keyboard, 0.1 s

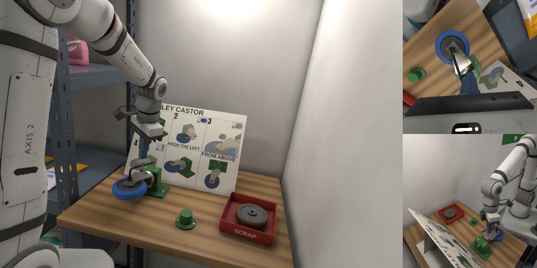R -154 320 690, -11 99 12, -68 -16 72, 0. Base. Camera 469, 3 32 95, 100 -10 0

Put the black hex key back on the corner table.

> d2 r2 s6 i5 q1 j5 z22
